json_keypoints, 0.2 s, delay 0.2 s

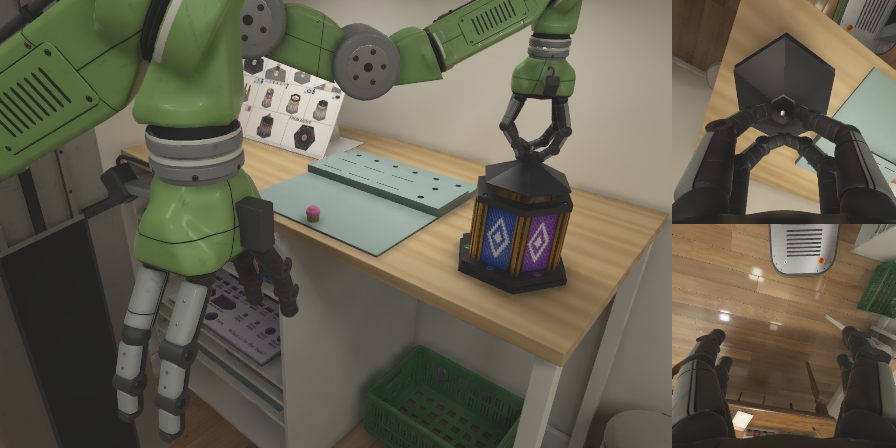R 362 -140 225, 0 0 -100, 0 100 0, 126, tips 18 -74 147, 18 74 147, -18 74 147, -18 -74 147. L 499 502 213, 0 0 -100, -97 -23 0, 17, tips 18 15 146, 18 -18 146, -18 -4 142, -18 5 143. Base. Camera 586 -384 501, -40 79 -46, 89 45 1
{"right": {"points": [362.0, -139.4, 345.4, 361.9, -212.6, 225.5, 361.9, -66.5, 225.3], "thumb": [18.4, -73.8, 146.7], "index": [18.4, 73.6, 146.7], "middle": [-18.4, 73.6, 146.7], "ring": [-18.4, -73.6, 146.7]}, "left": {"points": [499.5, 501.0, 332.8, 481.5, 497.2, 212.8, 517.2, 505.8, 212.8], "thumb": [18.2, 14.9, 145.9], "index": [18.4, -17.9, 146.0], "middle": [-18.4, -3.9, 142.0], "ring": [-18.4, 5.2, 142.6]}, "base": [0.0, 0.0, 0.000]}

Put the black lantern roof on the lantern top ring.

{"right": {"points": [362.3, -139.5, 345.2, 362.2, -212.6, 225.3, 362.2, -66.5, 225.2]}, "left": {"points": [496.1, 501.9, 326.0, 486.7, 499.4, 205.9, 508.1, 504.5, 206.1], "thumb": [18.3, -19.5, 124.4], "index": [18.4, 30.0, 113.3], "middle": [-18.4, 31.1, 115.0], "ring": [-18.4, -30.7, 114.4]}}
